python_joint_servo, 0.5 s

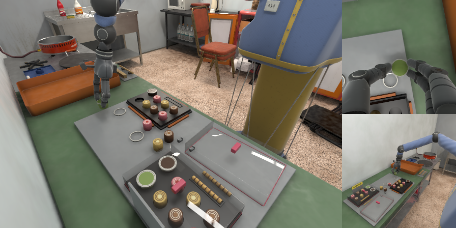R joints 107 38 -121 94 -61 -3 -116, 904 -284 87, 27 -4 -96, -15 -99 -1, 37, tips 0 -30 177, 15 29 178, -15 30 178. Torso joints 660. Camera 1048 424 490, -46 -66 -60, -81 59 -2
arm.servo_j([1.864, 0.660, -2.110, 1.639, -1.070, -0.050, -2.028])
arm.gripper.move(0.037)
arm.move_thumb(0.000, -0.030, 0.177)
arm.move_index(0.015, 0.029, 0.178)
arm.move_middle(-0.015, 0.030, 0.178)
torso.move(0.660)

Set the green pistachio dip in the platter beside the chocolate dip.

arm.servo_j([1.897, 0.698, -2.099, 1.948, -1.212, -0.163, -1.497])
arm.gripper.move(0.022)
arm.move_thumb(0.000, -0.022, 0.175)
arm.move_index(0.015, 0.023, 0.177)
arm.move_middle(-0.015, 0.023, 0.177)
